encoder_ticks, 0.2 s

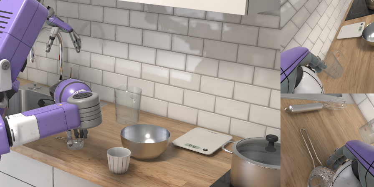R joints 128 -14 -94 95 -109 68 -139, 352 254 38, 12 -21 -97, 35 93 -15, 82, tips 15 -2 124, 21 95 125, 4 95 125, -12 96 122. L joints 79 120 -14 97 119 -87 -1, 318 483 330, 0 0 -100, -100 0 0, 96, tips 15 12 123, 21 -106 124, 4 -106 125, -13 -107 122. Torso joints 384. Camera 282 -1371 730, 18 94 -30, 98 -18 4
3502,1888,980,3125,806,2825,464,82,15,-2,124,21,95,125,4,95,125,-12,96,122,2942,3409,1892,3147,3399,1063,2038,96,15,12,123,21,-106,124,4,-106,125,-13,-107,122,384

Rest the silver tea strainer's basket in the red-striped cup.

3495,1888,984,3126,799,2832,463,82,15,-2,124,21,96,125,4,96,125,-12,96,122,2942,3410,1893,3146,3399,1062,2038,96,15,12,123,21,-106,124,4,-106,125,-13,-107,122,383
